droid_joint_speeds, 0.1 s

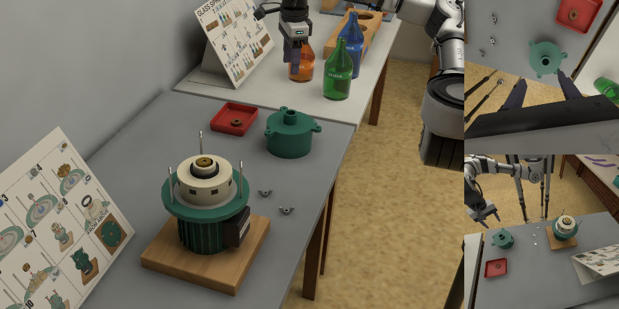R joints 87 106 -78 96 -73 100 -21, 645 -302 267, 0 0 -100, 54 -84 0, 62. Torso joints 591. Base. Camera 296 899 845, 33 -75 -57, -92 -39 -1

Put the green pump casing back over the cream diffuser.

[0.04, -0.04, -0.34, 0.09, -0.12, -0.29, 1.48, 0.43, 0.000, 0.000, 0.000, 0.00]
